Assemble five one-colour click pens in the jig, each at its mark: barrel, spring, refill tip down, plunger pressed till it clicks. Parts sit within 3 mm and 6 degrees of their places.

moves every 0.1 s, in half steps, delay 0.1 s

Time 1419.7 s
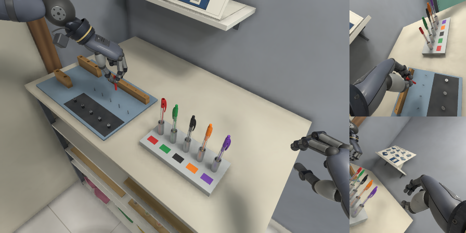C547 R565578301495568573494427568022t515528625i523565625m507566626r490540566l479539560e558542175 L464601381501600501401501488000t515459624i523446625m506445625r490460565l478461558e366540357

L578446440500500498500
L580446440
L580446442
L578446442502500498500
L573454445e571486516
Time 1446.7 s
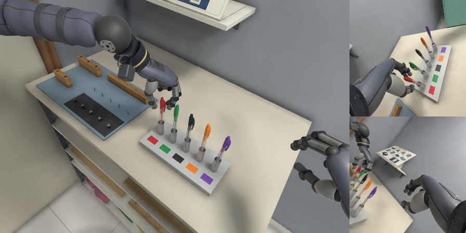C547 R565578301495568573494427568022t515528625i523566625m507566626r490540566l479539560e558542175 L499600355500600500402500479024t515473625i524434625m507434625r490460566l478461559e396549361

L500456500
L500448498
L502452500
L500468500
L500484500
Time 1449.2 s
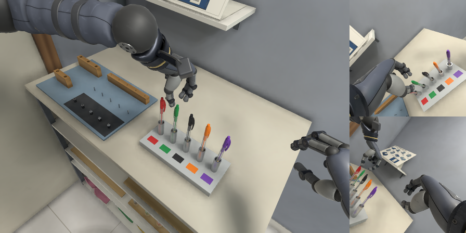C547 R565578301495568573494427568022t515528625i523566625m507566626r490540566l479539560e558542175 L509588347500600500426500433024t515473625i524434625m507434625r490460566l478461559e415546360

L498544500
L498550500
L498546500
L500534502
L500518500
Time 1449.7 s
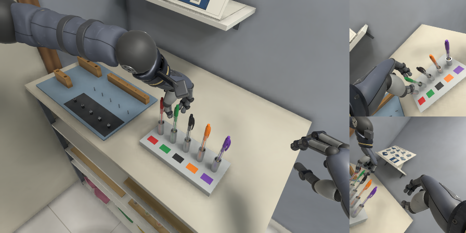C547 R565578301495568573494427568022t515528625i523566625m507566626r490540566l479539560e558542175 L509599347499600500426499433024t515473625i524434625m507434625r490460566l478461559e414552359

hold
hold
Lt500494500i500504500m499504500
Li500505500m499505500
Lt500494500i500505500m500505500
Lt500494500i500505500m500505500
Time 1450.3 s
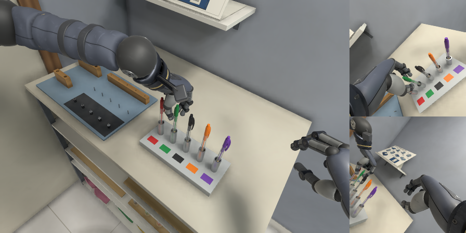C547 R565578301495568573494427568022t515528625i523565625m507566626r490540566l479539560e558542175 L509601347499600500425499433017t515469625i524437625m506437625r490460566l478461559e414553359

Lt500495500i500505500m500505500
Lt500494500i500505500m500505500
Lt499494500i500506500m500505500
Li500506500m500505500
Lt500495498i499502499m500502499
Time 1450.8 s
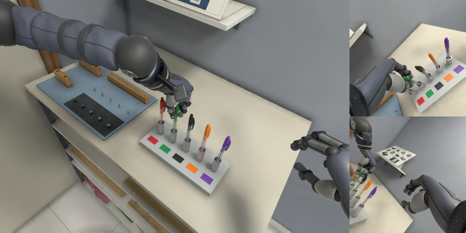C547 R565578301495568573494427568022t515528625i523566625m507566626r490540566l479539560e558542175 L509600347499600500425499433003t515462625i524444626m506444626r490460566l478461559e414553359

Lt501492497i499501499m500502498r500500498l501500499
Lr500500497l501500497
Lt500494498
Li499503499r500500497
Lr500499498l500499498
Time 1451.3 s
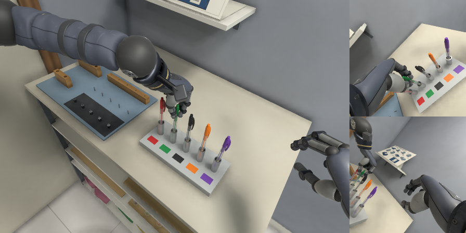C547 R565578301495568573494427568022t515528625i523566625m507566626r490540566l479539560e558542175 L509600347499600500425499433001t516460625i524445626m506443626r490460563l479461557e414553359

hold
hold
L500498500
L500494500500502500500
L500494498500514500500
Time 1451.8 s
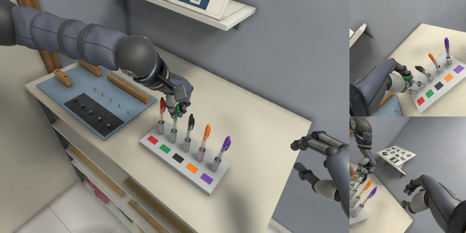C547 R565578301495568573494427568022t515528625i523565625m507566626r490540566l479539560e558542175 L509600347499600500425499434001t516460625i524445626m506443626r491459561l479460555e414553359

L497496496500526498500e481486509
L496498499500532498500
L498498500500534500500
L498500500500536500500
L500500500500534500500
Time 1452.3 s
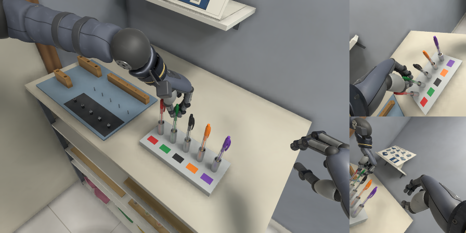C547 R565578301495568573494427568022t515528625i523566625m507566626r490540566l479539560e558542175 L509599347500600500411500454001t516460625i524445626m506443626r491459561l479460555e410550360

L500502500500520500500
L500504500
hold
L500502500t500496499i499502499r500500499
Lt500499500i500501500m500501500r500500499
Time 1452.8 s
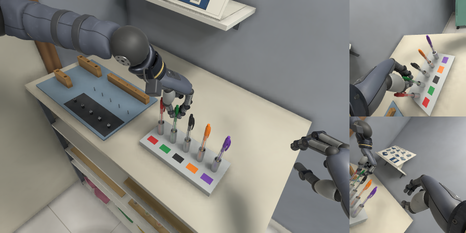C547 R565578301495568573494427568022t515528625i523566625m507566626r490540566l479539560e558542175 L509600347500600500406500466001t516460625i524445626m506443626r491459561l479460555e408549361

L500500500t500501500i500499500m500499500r500500501
Lt500502500i500498500m500498500r500500501
Lt500503500i500496500m500496500
Lt500504500i500495500m500495500
Lt500510500i500491500m500491500r500500502l500500502
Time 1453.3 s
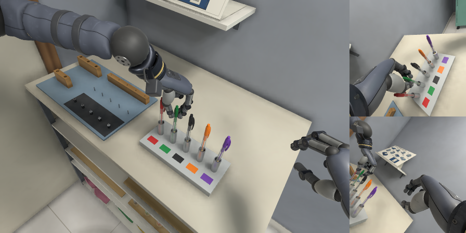C547 R565578301495568573494427568022t515528625i523565625m507566626r490540566l479539560e558542175 L509600347500600500406500466008t515464625i524442626m506440626r491459562l479460555e408549361

Lm500494500l500501503
hold
Lr499500502l500501502
Ll500500502
Lr500500502
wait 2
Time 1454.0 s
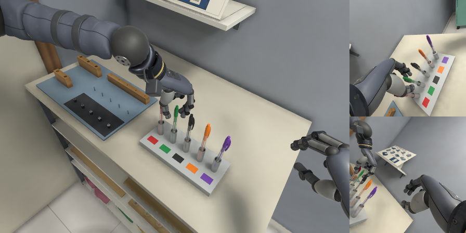C547 R565578301495568573494427568022t515528625i523565625m507566626r490540566l479539560e558542175 L509600347500600500406500466024t515473625i524433626m506433626r490460566l478461559e408549361

L500488500
L500472500
L500452500
L502442498500502500500
L513454490500514500500e511470506
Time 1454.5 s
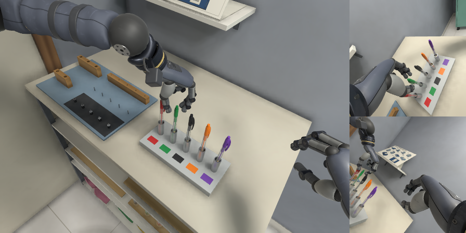C547 R565578301495568573494427568022t515528625i523566625m507566626r490540566l479539560e558542175 L509593347500600500406500466024t515473625i524433626m506433626r490460566l478461559e408547362

L524476482500528500500
L531492479500534500500
L533496479500534498500
L529496480500530498500
L524496482500524500500
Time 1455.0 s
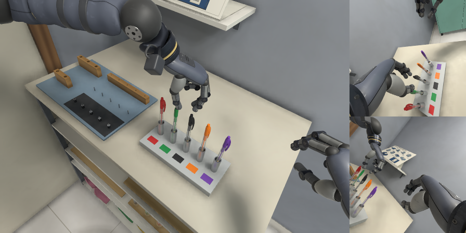C547 R565578301495568573494427568022t515528625i523566625m507566626r490540566l479539560e558542175 L516588342500600500400500491024t515473625i524433626m506433626r490460566l478461559e413542362

L516498487500518500500
L511500492500512498500
L505500495500506498500
L500500498500502500500
hold
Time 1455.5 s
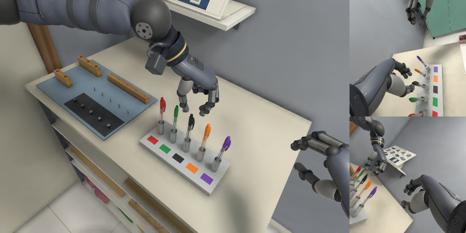C547 R565578301495568573494427568022t515528625i523566625m507566626r490540566l479539560e558542175 L519588339501600500400501503024t515473625i524433626m506433626r490460566l478461559e417542361

hold
L496512503
L493526505500500502500
L492542503
L496552503
L498548500
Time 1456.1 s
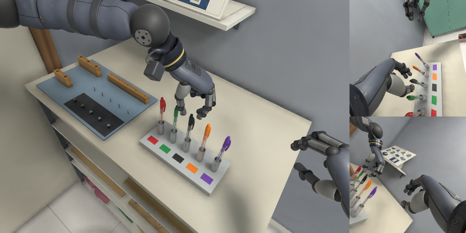C547 R565578301495568573494427568022t515528625i523566625m507566626r490540566l479539560e558542175 L518593340500600500400500503024t515473625i524433626m506433626r490460566l478461559e416545361

L500534498
L500518498e500504498
Le500498500
hold
Lt500494500i500506500m500505500
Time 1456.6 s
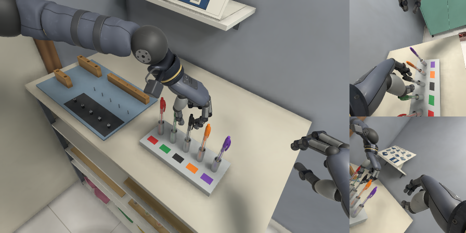C547 R565578301495568573494427568022t515528625i523566625m507566626r490540566l479539560e558542175 L518600340500600500400500503024t515473625i524433626m506433626r490460566l478461559e416548360

Lt500493500m500506500
Lt500493499i500507499m500506499
Lt500493499i500507499m500506499
Li500506500m500506500
Lt500496500i499505500
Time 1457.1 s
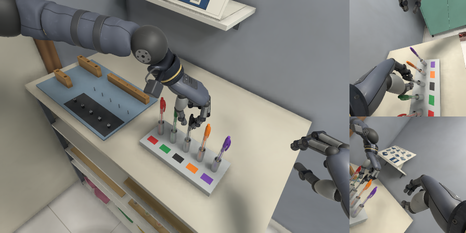C547 R565578301495568573494427568022t515528625i523565625m507566626r490540566l479539560e558542175 L518600340500600500400500503008t515465624i524442625m506441625r490460566l478461559e416548360

Lt500496500i499505500m500505500
Lt500498499i499502499m500501499
Lt500496498m500502498r500500498l500500498
Lr500500497
Lm500501499l501500497
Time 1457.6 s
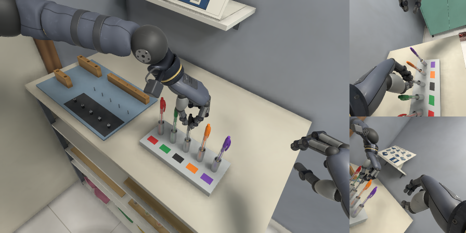C547 R565578301495568573494427568022t515528625i523566625m507566626r490540566l479539560e558542175 L518600340500600500400500503003t515462624i524445625m506444625r490459565l478461558e416548360

Lr500500497
hold
hold
L500498500t500497499r499499499l500499499
L500494500500498500500
L502494498500486500500
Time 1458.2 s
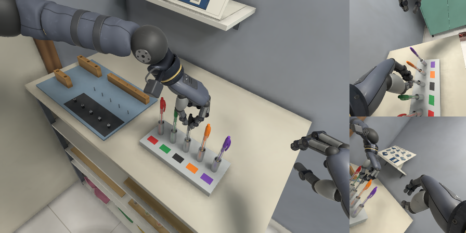C547 R565578301495568573494427568022t515528625i523566625m507566626r490540566l479539560e558542175 L518600340500600500400500503003t515462624i524445625m507444625r490459561l479460555e416548360

L505496495500472500500
L505498495500466500500
L502498498500466500500
L500500500500466500500
L500500500500468500500
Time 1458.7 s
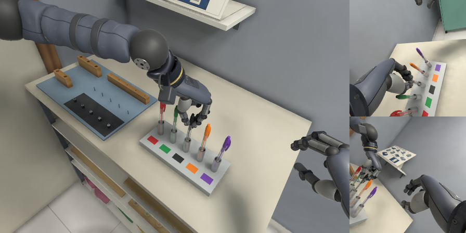C547 R565578301495568573494427568022t515528625i523566625m507566626r490540566l479539560e558542175 L519599339500600500403500477003t515462624i524445625m507444625r490459561l479460555e418549359

L500502500500480500500
L500506500e504498499
hold
Lt500498500m500501500
Lt500499500i500501500
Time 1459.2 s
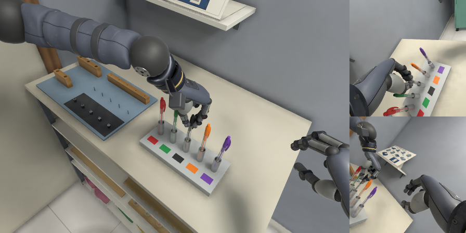C547 R565578301495568573494427568022t515528625i523566625m507566626r490540566l479539560e558542175 L519600339500600500406500466003t515462624i524445625m507444625r490459561l479460555e419551358

Lt500501500i500499500m500499500
Lt500502500i500498500m500498500
Lt500503500i500496500m500496500
Lt500504500i500495500m500495500
Lt500507500i500491500m500493500r500500502l500500502
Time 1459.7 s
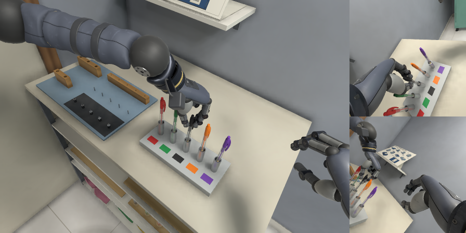C547 R565578301495568573494427568022t515528625i523566625m507566626r490540566l479539560e558542175 L519600339500600500406500466009t515465624i524442625m507441625r490459561l479460555e419551358

Lt500506500m500494500r500501503l500501503
Lt500505500r500501503
Lr500500502l501501502
Lr500500502
Ll500500501
Ll500500501
Lr500500501
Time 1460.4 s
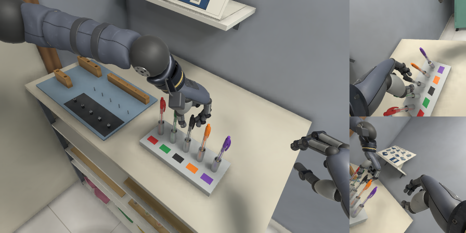C547 R565578301495568573494427568022t515528625i523565625m507566626r490540566l479539560e558542175 L519600339500600500406500466024t515473624i524434625m507434625r490460566l479461560e419551358

hold
L498498498
L498486498
L500468500500498500500
L508448497500496500500
L515440490500494500500
L533456475500484500500
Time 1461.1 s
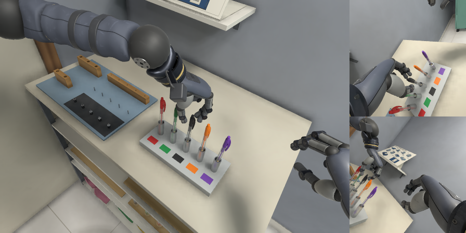C547 R565578301495568573494427568022t515528625i523565625m507566626r490540566l479539560e558542175 L520592339500600500407500464024t515473624i524434625m507434625r490460566l479461560e421546359

L547480465500476500500
L544494467500478500500e563494477
L531496477502486500500
L513498490502494500500
L502498498500498500500
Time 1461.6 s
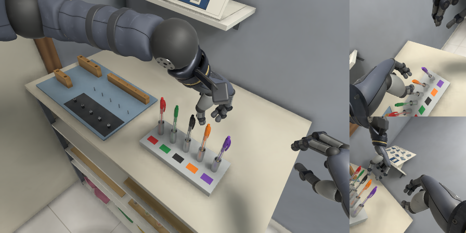C547 R565579301495568573494427568022t515528625i523565625m507566626r490540566l479539560e558542175 L529588332500600500413500450024t515473624i524434625m507434625r490460566l479461560e433545355

hold
hold
L498514500
L496528501
L494544503
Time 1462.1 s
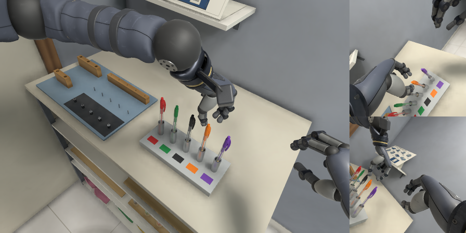C547 R565578301495568573494427568022t515528625i523565625m507566626r490540566l479539560e558542175 L529590332500600500414500450024t515473624i524434625m507434625r490460566l479461560e434547354

L496552503
L498546500
L500534498
L500518498
L500506500
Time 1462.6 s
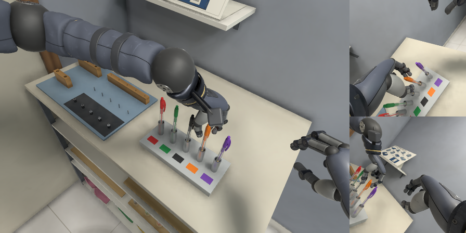C547 R565578301495568573494427568022t515528625i523566625m507566626r490540566l479539560e558542175 L528600332500600500414500450024t515473624i524434625m507434625r490460566l479461560e432552353

hold
Lt500496500i500504500m500504500
Lt500495500i500505500m500505500
Li500505500m500505500
Lt500496500i500506500m500505500
Lt500496500i500506500m500505500
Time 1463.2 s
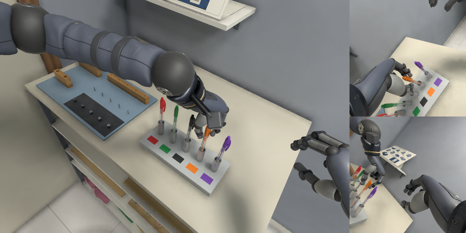C547 R565578301495568573494427568022t515528625i523566625m507566626r490540566l479539560e558542175 L528601332500600500414500450015t515468624i524438626m507438625r490460566l479461560e432552353

Lt500496500i500506500m500505500
Lt500496500i500506500m500505500
Lt500496500i500506500m500505500
Lt500500499i500502499m500503500
Lt500496498i499503498m499501498r500500499l500500499
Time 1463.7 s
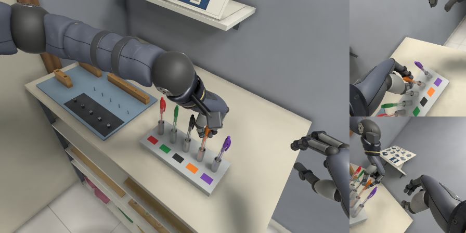C547 R565578301495568573494427568022t515528625i523566625m507566626r490540566l479539560e558542175 L528601332500600500414500450003t515464625i525447626m507446626r490460566l479461560e432552353

Lt501495498m499501498r500500497l501500498
Lt501494499m500501499l501500497
Lm500502500r500500497
hold
Lr500499498l500499498
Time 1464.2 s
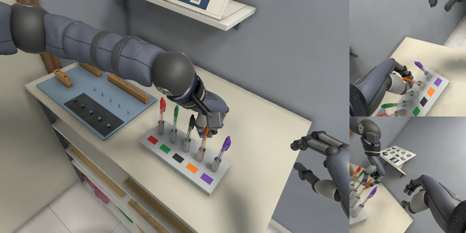C547 R565578301495568573494427568022t515528625i523566625m507566626r490540566l479539560e558542175 L528601332500600500414500450002t515463624i524447625m506445625r490460563l479461557e432552353

hold
L500496500
L500494500500502500500
L502494498500514498500
L502496498500528498500
